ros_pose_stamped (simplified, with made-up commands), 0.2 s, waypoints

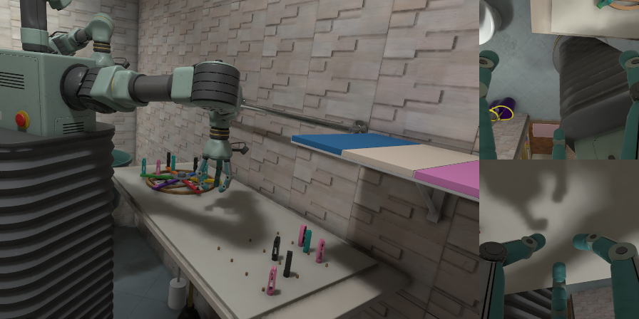R 226 -484 946, -3 -1 -100, -97 -24 3, 38, tips 0 -27 147, 23 14 146, -24 14 146. L 326 54 1166, 0 0 -100, 0 -100 0, 142, tips 0 82 147, 71 -41 147, -71 -41 147. Base. Camera -642 -867 1279, 91 33 -25, 36 -93 10
right_pose: {position: {x: 0.2259, y: -0.4838, z: 0.9460}, orientation: {x: 0.787, y: -0.617, z: -0.010, w: 0.011}}
right_gripper: {position: 0.0381}
right_thumb: {thumb_x: 0.0000, thumb_y: -0.0271, thumb_z: 0.1466}
right_index: {index_x: 0.0232, index_y: 0.0137, index_z: 0.1463}
right_middle: {middle_x: -0.0235, middle_y: 0.0136, middle_z: 0.1465}
left_pose: {position: {x: 0.3259, y: 0.0535, z: 1.1658}, orientation: {x: -1.000, y: 0.000, z: 0.001, w: 0.001}}
left_gripper: {position: 0.1421}
left_thumb: {thumb_x: 0.0000, thumb_y: 0.0820, thumb_z: 0.1466}
left_index: {index_x: 0.0711, index_y: -0.0410, index_z: 0.1465}
left_middle: {middle_x: -0.0711, middle_y: -0.0411, middle_z: 0.1465}
base: {forward: 0.0000, left: 0.0000, turn_left: 0.000}

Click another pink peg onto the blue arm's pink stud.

right_pose: {position: {x: 0.1735, y: -0.5374, z: 0.9455}, orientation: {x: 0.776, y: -0.630, z: -0.007, w: 0.008}}
right_gripper: {position: 0.0384}
right_thumb: {thumb_x: 0.0000, thumb_y: -0.0266, thumb_z: 0.1467}
right_index: {index_x: 0.0232, index_y: 0.0138, index_z: 0.1463}
right_middle: {middle_x: -0.0235, middle_y: 0.0138, middle_z: 0.1464}
left_pose: {position: {x: 0.3260, y: 0.0534, z: 1.1658}, orientation: {x: -1.000, y: 0.000, z: 0.001, w: 0.000}}
base: {forward: -0.0001, left: 0.0000, turn_left: 0.000}
